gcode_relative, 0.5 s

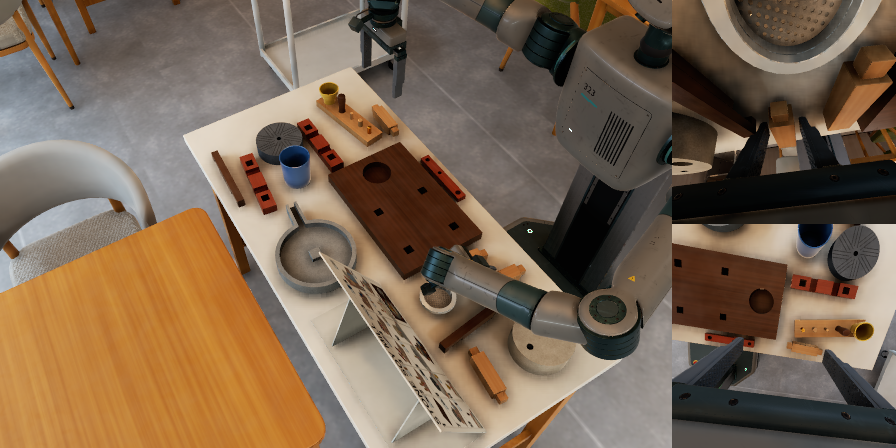R 428 -443 277, 0 0 -100, 0 -100 0, 128. L 432 82 20, -69 8 -72, -12 -99 0, 49. Base. Camera 1102 530 1258, -28 -52 -81, -86 51 -4

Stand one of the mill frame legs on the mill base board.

T2 G91 G1 X0.7 Y-0.2 Z18.8 A-0.2 B-0.4 C0.3 S0.5
